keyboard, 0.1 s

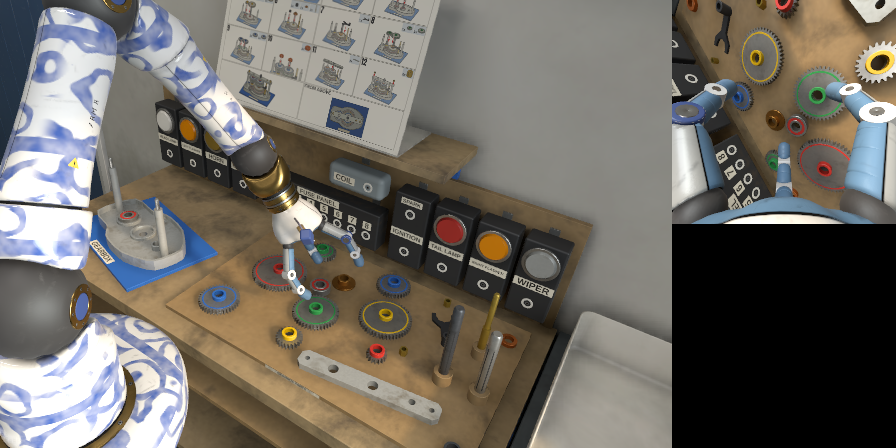R 19 588 746, 51 85 -9, -84 52 15, 107, tips 0 -65 147, 51 30 147, -52 31 147. Base. Camera 685, 4 55 84, 100 -7 0

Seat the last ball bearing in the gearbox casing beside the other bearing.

> a2 f2 w5 i1 e2 j3 x18 thumb 0 3 0 index -3 -2 0 middle 3 -2 0
